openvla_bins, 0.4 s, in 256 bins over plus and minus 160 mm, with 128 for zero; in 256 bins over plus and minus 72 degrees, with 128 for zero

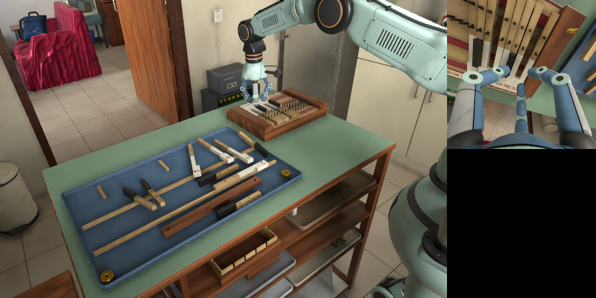R 119 -180 1169, 10 83 55, -89 32 -32, 33, tips 0 -31 146, 18 10 146, -18 10 146. Base. Camera 1415, -5 -84 -55

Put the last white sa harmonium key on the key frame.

89 148 86 134 183 165 61 128 132 128 128 128 128 128 128 128 128 128 128
